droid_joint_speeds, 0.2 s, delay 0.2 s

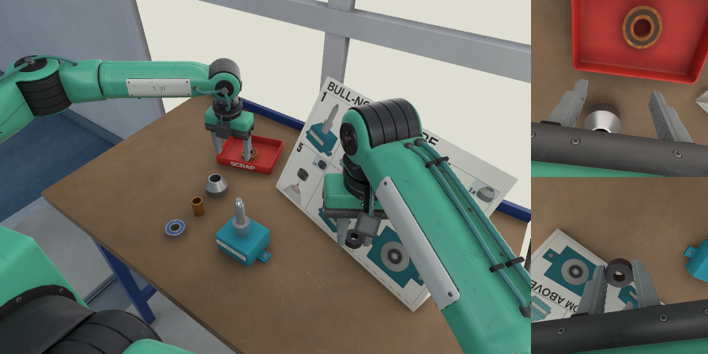R joints -25 95 42 124 103 -101 -160, 407 -443 1014, 0 -1 -100, -31 95 -1, 29. L joints 92 -1 -95 63 -87 86 -117, 660 -96 888, 0 0 -100, 0 -100 0, 71. Torso joints 553. Base. Camera 47 -446 1480, 66 28 -70, 37 -93 -2

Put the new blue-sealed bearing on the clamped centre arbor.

[0.00, 0.00, 0.00, 0.00, 0.00, 0.00, 0.00, 0.83, 0.05, 0.31, 0.01, 0.96, -0.05, -0.03, 0.66, 0.36, -0.002, 0.000, 0.000, 0.00]
